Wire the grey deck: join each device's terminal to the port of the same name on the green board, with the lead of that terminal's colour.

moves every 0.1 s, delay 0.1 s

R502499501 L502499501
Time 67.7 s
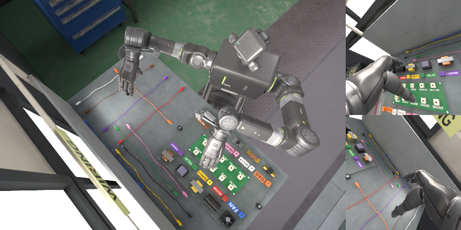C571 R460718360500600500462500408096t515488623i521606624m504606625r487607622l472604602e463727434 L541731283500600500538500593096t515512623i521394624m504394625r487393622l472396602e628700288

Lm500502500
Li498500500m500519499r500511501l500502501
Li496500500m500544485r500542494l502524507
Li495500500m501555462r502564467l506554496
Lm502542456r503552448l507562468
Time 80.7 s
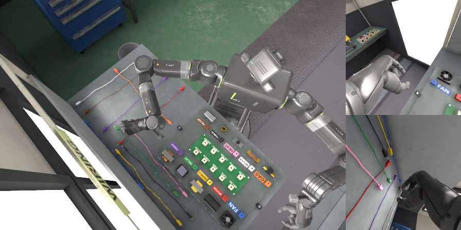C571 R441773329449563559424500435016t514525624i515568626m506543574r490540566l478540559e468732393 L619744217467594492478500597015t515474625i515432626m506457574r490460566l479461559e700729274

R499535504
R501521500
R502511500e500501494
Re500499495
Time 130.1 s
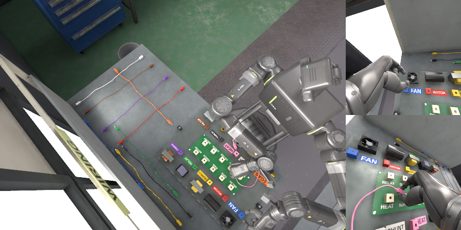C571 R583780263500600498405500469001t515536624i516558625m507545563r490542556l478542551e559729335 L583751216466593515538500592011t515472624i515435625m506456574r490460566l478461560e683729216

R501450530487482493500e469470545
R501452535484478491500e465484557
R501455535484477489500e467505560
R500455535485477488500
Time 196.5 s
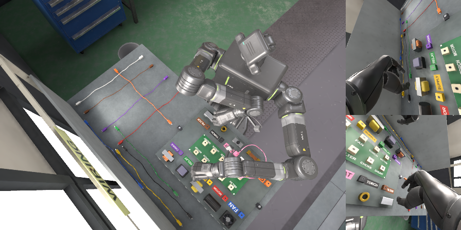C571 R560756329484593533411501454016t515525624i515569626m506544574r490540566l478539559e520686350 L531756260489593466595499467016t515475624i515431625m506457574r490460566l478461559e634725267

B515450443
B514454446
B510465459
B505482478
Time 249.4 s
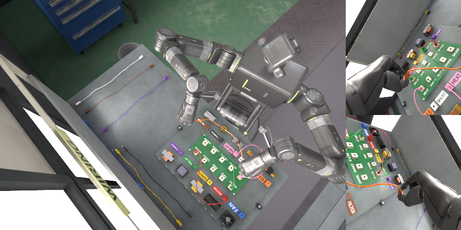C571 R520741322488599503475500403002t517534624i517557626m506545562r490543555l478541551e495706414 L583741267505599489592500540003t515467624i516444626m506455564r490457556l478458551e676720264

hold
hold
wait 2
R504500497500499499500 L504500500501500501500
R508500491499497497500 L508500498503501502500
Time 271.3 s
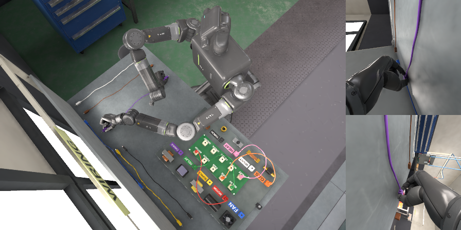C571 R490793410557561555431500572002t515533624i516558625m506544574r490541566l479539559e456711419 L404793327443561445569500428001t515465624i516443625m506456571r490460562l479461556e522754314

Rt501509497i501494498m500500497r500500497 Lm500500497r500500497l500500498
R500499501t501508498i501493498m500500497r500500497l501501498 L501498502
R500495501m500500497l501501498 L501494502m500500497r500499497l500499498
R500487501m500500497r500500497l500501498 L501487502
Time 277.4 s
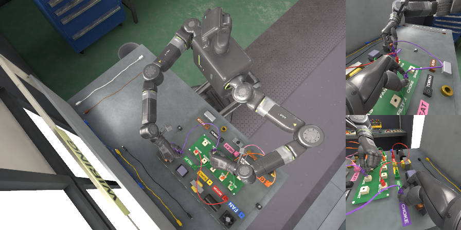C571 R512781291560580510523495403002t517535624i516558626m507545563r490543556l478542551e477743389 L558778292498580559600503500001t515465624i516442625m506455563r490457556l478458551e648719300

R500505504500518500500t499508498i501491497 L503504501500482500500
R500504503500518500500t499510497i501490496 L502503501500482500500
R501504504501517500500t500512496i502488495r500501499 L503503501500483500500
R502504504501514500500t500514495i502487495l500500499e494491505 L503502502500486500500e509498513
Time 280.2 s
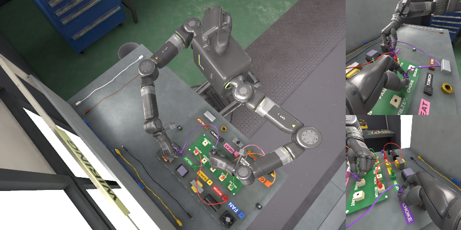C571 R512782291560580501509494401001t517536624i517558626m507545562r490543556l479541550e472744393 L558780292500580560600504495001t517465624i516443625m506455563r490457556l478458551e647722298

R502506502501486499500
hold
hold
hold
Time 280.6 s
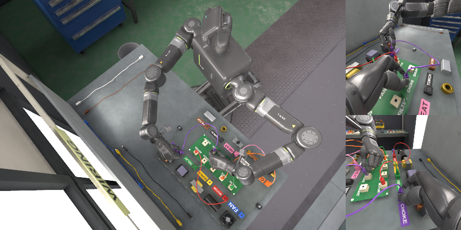C571 R512782291558580511527493404001t517536624i517558626m507545562r490543555l479541550e480745387 L558780292500580560600504495001t517465624i516443625m506455563r490457556l478458551e646722298

R502507504502508499500
R502507506502516499500
R501507508501520499500e476498521
R500507507501518499500
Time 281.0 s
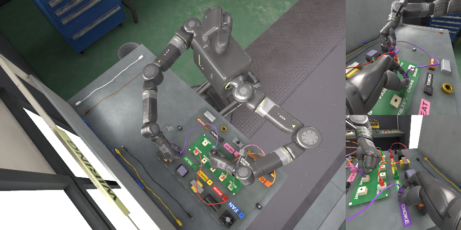C571 R513782291559580505517494402001t517536624i517558626m507545562r490543556l479542550e475745391 L558780292500580560600504495001t517465624i516443625m506455563r490457556l478458551e647722298

R500507504501505498500
R501507501502490499500
R501507500502481499500
R502507500501480499500
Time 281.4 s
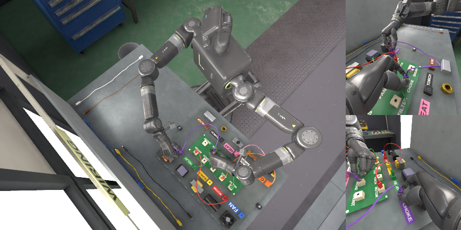C571 R512782291559580500509494401001t516536624i517558626m507545562r490543556l479541550e472744394 L558780292500580560600504495001t517465624i516443625m506455563r490457556l478458551e647722298

R502507502501487498500
R502507503501494499500
R502507504
hold
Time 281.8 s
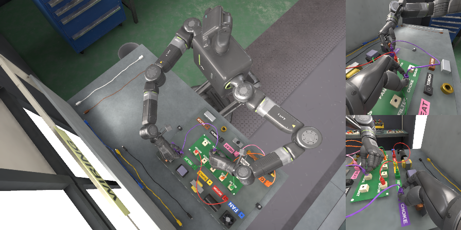C571 R512782291559580511527493404001t516536624i517558626m507545562r490543555l479541550e480745387 L558780292500580560600504495001t517465624i516443625m506455563r490457556l478458551e646722298

Rt500511497i501486495 Lt500484495i503516494
R501504503t500504499i500495499 L500500502t499489496i502511496m500500502r500501502l500501501
R501500503t500499500i500501500l501500500 L500499502t498498499i500501499m500501505r500501504l501503503
Rt500499500l500500499 Lt498505500i499494500m500503508r500502508l501502507
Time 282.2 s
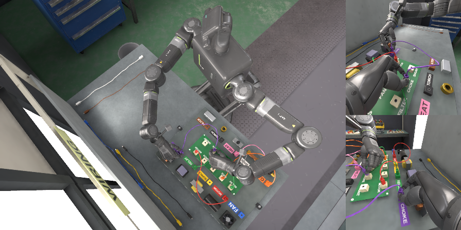C571 R512782291558580511527493404001t516535624i516558626m507545562r490543555l479541550e480744387 L558780292500580560600504495001t517465624i516443625m506455563r490457556l478459551e646722298

R501500503t500498500i500502500l500500499 L501499502t498506500i499493500m500501509r500501505
Rt500498500i500502500l499500500
Rt500497500i500504500l500500501 L500498502499500500500r500500502l500500502
R502498503500500504500i500503500 L500497503495500500500m500500502
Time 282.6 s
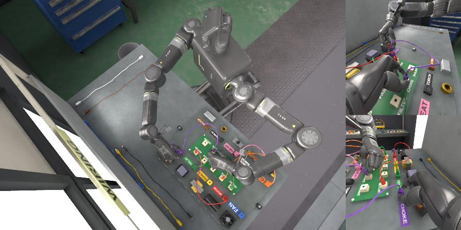C571 R512782291559580512528494404005t516533624i517561626m507545562r490543555l478541549e480744387 L558780292500580560600504495009t515470624i515436625m507457573r490459563l478461558e647722298

R503496503499500509500 L500496504490500499500t500500501i500501500r500500502
R504493503498500515500t500501500m500500501r500499500 L500493505484500499500i500501500r500500502l501500501
R505491504497501519500t499500500i499501500m500499505r500499502l500499503e497474498 L500491506480500499500
R505490504496501522500t499499500m500499506r500498506l501498507e498468497 L500491507477500499500r500501501
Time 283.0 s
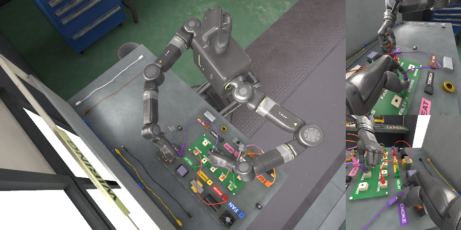C571 R513781291549586511528497404008t516531624i517564626m507545563r490543556l478541550e478741387 L558779293501587549600502494010t515471625i515436625m507457574r490459565l478461559e649720301

R505491503496501521500i499500499m500500506r500499505 L500492507478500499500
R504493502498500516500m499500504l500499503 L500493505483499499500
R503495502499500511500m499501504r500498504l500500502 L500495503489499500500
R502498502499500506500m500500502l500500502 L500498502495500500500
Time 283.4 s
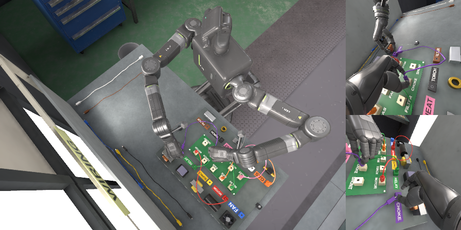C571 R513778291523597507528501404009t515530624i516564625m507544569r490542561l479539556e476728388 L558776294502598522600500495010t515471625i515436625m507457574r490460566l479461560e653716307

R501499502m500500502l501499502 L500499502
Rt500499500m500500502r500500502l500500502
hold
Rm500500502
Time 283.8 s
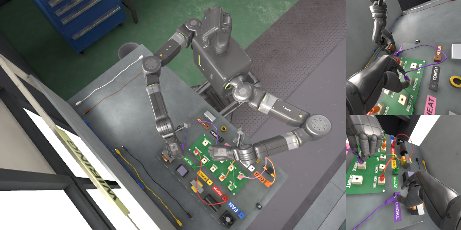C571 R514777291518598507528501404010t515529624i516564625m506544573r490540565l478539559e476726388 L558775294502598517600499495010t515471625i515436625m507457574r490460566l479461560e654715308

hold
R501499503m500499501
L501500501
hold
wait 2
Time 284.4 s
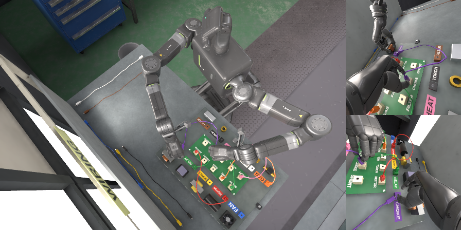C571 R514777291518598507528501404010t515529624i516564625m506543574r490540566l478539559e476726388 L559776294502598518600499495010t515471625i515436625m507457574r490460566l479461560e654715308

L500500501499500500500t500493499i500504500
hold
Lt500494500i500505500
Lt500496500i500505500
Lt500497500i500505500
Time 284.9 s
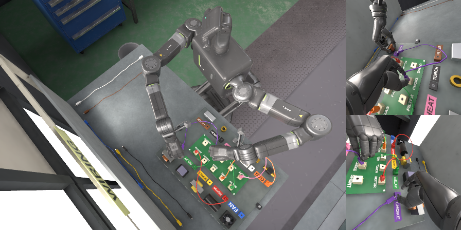C571 R514777291518598507528501404010t515529624i516564625m506543574r490540566l478539559e476726388 L559776293501599517600499495001t515465624i515440626m507457574r490460566l479461560e654715308

Lt500495500i500500499
Lt501497499i501504499
Lt501493497i501508497m500500498r500500498l500500498
Lm500500497r500500497
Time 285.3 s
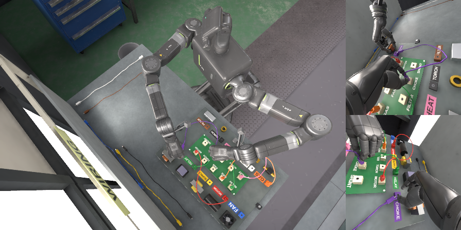C571 R514777292518598507528501404010t515529624i516564625m506543574r490540566l478539559e476726388 L559776293502599517600499495000t515462625i516441625m507457575r490460566l479461560e654715308

Lt500494498m500500497l500500497
Lt500494498i501507498m500500497r500500497
Lt500492498i501508498m500500497r500500497l501499497
Lt501491497i502509497m500500497
L501501500t501490497i502510497m500500497r500500497l501499498
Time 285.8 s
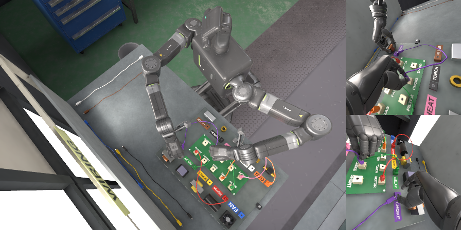C571 R514777292518598507528501404010t515529624i516564625m506543574r490540566l478539559e476726388 L559776293501599517600499495000t515461624i516444625m507456570r490460562l479461556e654715308

L501502499t501489496i502511496m500500497l500500498
L501504499m500500497r500499497l500500498
L501507499
L501509499500500500500m500500497r500499498l500499498
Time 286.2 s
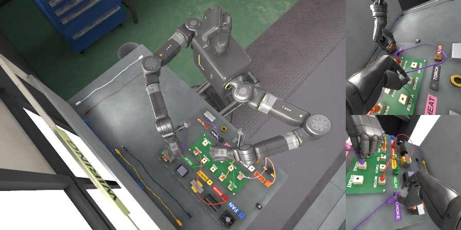C571 R514777292518598507528501404010t515529624i516564625m506543574r490540566l478539559e476726388 L559776293501599517600500495000t516461624i517445625m507456567r490460559l479460553e654715308

L501511500
L501510501
L501512501m500499499r500499499l500499499
hold
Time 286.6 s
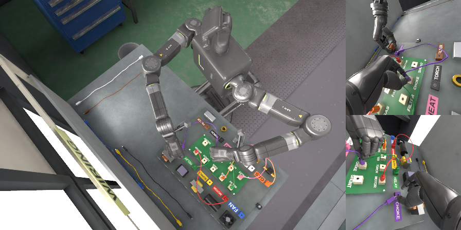C571 R514777292518598506528501404010t515529624i516564625m506543574r490540566l478539559e476726388 L558777292500599517600501495000t516461623i517447624m507456564r490459557l478459552e654715308

L502512501
Lm500499499r500498499
hold
Rt500496500i500504500 L502511501
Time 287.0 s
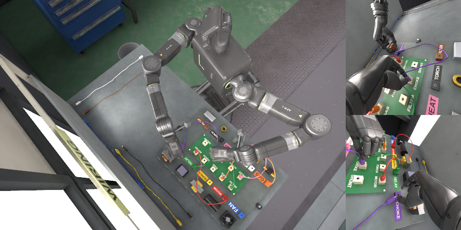C571 R514777292518598507528501404010t515529624i516564625m506543574r490540566l478539559e477726388 L558777292500599517600501495000t516462624i517447624m507455563r490457556l478458551e654715308

L501508501t500494498i500502499m500500502r500501502l500501501
R500499502 L501505502t499505500i498492501m500502507r500502506l501501503
L500502502t499512501i498485502m500503508r500504507l501503506
Ri499501500 L499500502t499514501i498484502m499501508r500502507l501502507
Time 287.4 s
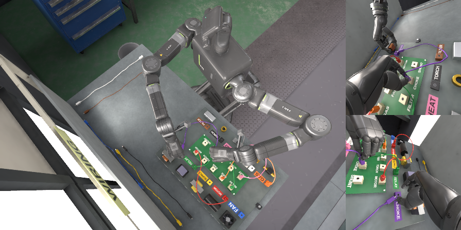C571 R514777292518598507528501404015t515525624i516568625m506543574r490540566l478539559e477726388 L559777292501598517600500495000t516463623i517446623m507456567r490459559l478459553e654715308

Lt499512501i498483502
L499497502t500504500i499494500m500500502r500499503
R500496503 L500492502i500499500m500500502r500500502l500500501
R498491502 L500486499i500502500l500500501
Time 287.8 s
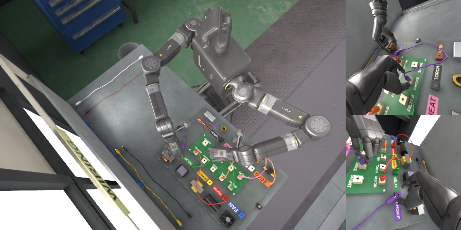C571 R514777292518598507528501404015t515525624i515568625m506543574r490540566l478539559e476726388 L558777292501599517600500495018t515476624i515429625m506457573r490460565l479461559e653715307

R491480499 L500471491
R483470497499499501500 L499456482
R482462498497493507500e510483495 L499446480
R487461502495487513500e511478495 L499444484
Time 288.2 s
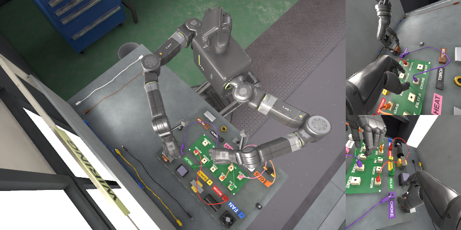C571 R509768291516598506529501404015t515525624i515568625m506543574r490540566l478539559e476723388 L558764287501599517600500495016t515475624i515431625m506457574r490460566l479461560e653716307

R498468506492483517500e507479499 L500455494
R506478510490481519500e502484502 L501468502500500499500
R511489512488479519500e497490506 L500483507
R512495513486479519500e494493507 L500492509
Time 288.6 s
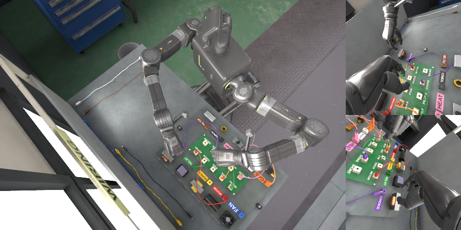C571 R507757292491600495551500414015t515525624i515568625m506543574r490540566l478539559e477714390 L558747285502599517600499495016t515475624i515431625m506457574r490460566l479461560e651717303

R513500514485479518500e491496510 L500498511
R514502515484479516500e490498510 L500499511
R513504515483479515500 L500499511
R512508514482479514500 L500499511
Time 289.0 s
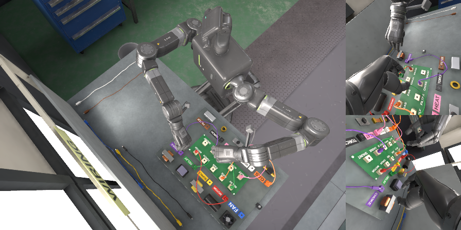C571 R512756296472591469575500433015t515525624i515568625m506543574r490540566l478539559e472710396 L558746288502599517600499495016t515475624i515431625m506457574r490460566l479461560e651717304

R511515514480478512500e483523512 L500499511
R510523514480479511500e482539511 L500500510
R507536513481481509500e483547512 L500500507
R504545511483483507500e488547511 L501499505e500504499
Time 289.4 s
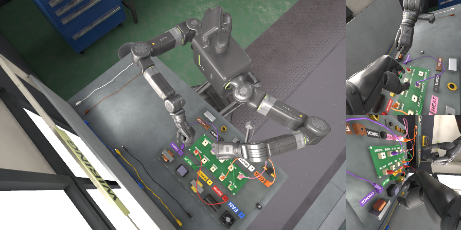C571 R516763300471572437591500459016t515525624i515568625m506543574r490540566l478539559e464718403 L558746292502599517600499495016t515475624i515431625m506457574r490460566l479461560e652717305

R502547507489489504500e494542506 L501499503e499504497
R502541504495495501500e501534500
R502526502e504520496
R501514502e503510496
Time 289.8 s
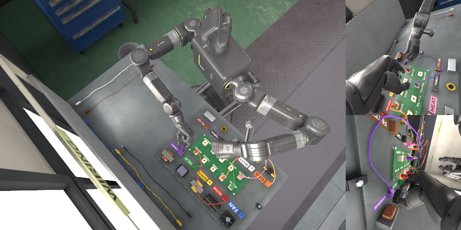C571 R517780301478562425596500471016t515525624i515568625m506543574r490540566l478539559e460735407 L558746292502599517600499495016t515475624i515431625m506457574r490460566l479461560e652717306

R501504502e503502495
hold
hold
hold
R500500501
